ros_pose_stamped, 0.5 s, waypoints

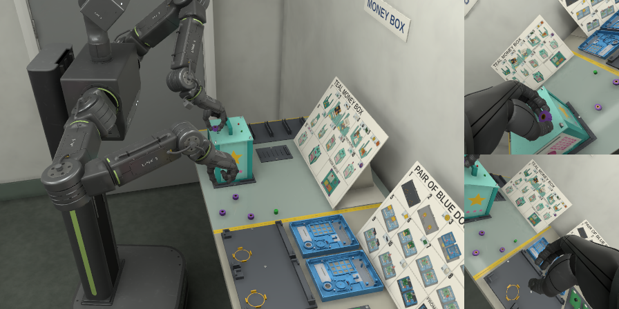R 433 -329 258, 0 0 -100, 88 48 0, 22, tips 13 21 105, 20 56 105, 5 56 105, -8 34 55, -18 33 50. L 391 -21 234, -1 0 -100, -97 -26 1, 13, tips 12 -26 104, 20 -51 105, 5 -52 105, -8 -36 47, -18 -35 42. Base. Camera 523 -1386 1092, -5 82 -58, 100 5 -2
right_pose: {position: {x: 0.4326, y: -0.3294, z: 0.2584}, orientation: {x: -0.511, y: -0.860, z: -0.001, w: 0.002}}
right_gripper: {position: 0.0223}
right_thumb: {thumb_x: 0.0127, thumb_y: 0.0214, thumb_z: 0.1046}
right_index: {index_x: 0.0195, index_y: 0.0562, index_z: 0.1051}
right_middle: {middle_x: 0.0054, middle_y: 0.0565, middle_z: 0.1052}
right_ring: {ring_x: -0.0080, ring_y: 0.0340, ring_z: 0.0552}
right_little: {little_x: -0.0182, little_y: 0.0330, little_z: 0.0501}
left_pose: {position: {x: 0.3905, y: -0.0210, z: 0.2336}, orientation: {x: 0.793, y: -0.609, z: -0.002, w: 0.003}}
left_gripper: {position: 0.0130}
left_thumb: {thumb_x: 0.0125, thumb_y: -0.0262, thumb_z: 0.1041}
left_index: {index_x: 0.0201, index_y: -0.0512, index_z: 0.1053}
left_middle: {middle_x: 0.0053, middle_y: -0.0522, middle_z: 0.1051}
left_ring: {ring_x: -0.0083, ring_y: -0.0358, ring_z: 0.0470}
left_little: {little_x: -0.0179, little_y: -0.0349, little_z: 0.0425}
base: {forward: 0.0000, left: 0.0000, turn_left: 0.000}

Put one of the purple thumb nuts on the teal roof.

right_pose: {position: {x: 0.4328, y: -0.3295, z: 0.2584}, orientation: {x: -0.511, y: -0.860, z: -0.001, w: 0.002}}
right_thumb: {thumb_x: 0.0128, thumb_y: 0.0212, thumb_z: 0.1046}
right_middle: {middle_x: 0.0053, middle_y: 0.0565, middle_z: 0.1051}
right_ring: {ring_x: -0.0081, ring_y: 0.0334, ring_z: 0.0552}
right_little: {little_x: -0.0181, little_y: 0.0330, little_z: 0.0502}
left_pose: {position: {x: 0.3899, y: -0.0220, z: 0.2117}, orientation: {x: 0.790, y: -0.613, z: 0.002, w: 0.007}}
left_gripper: {position: 0.0000}
left_thumb: {thumb_x: 0.0138, thumb_y: -0.0400, thumb_z: 0.0995}
left_index: {index_x: 0.0191, index_y: -0.0437, index_z: 0.1033}
left_middle: {middle_x: 0.0046, middle_y: -0.0458, middle_z: 0.1018}
left_ring: {ring_x: -0.0084, ring_y: -0.0360, ring_z: 0.0467}
left_little: {little_x: -0.0176, little_y: -0.0349, little_z: 0.0425}
base: {forward: 0.0000, left: -0.0001, turn_left: 0.000}
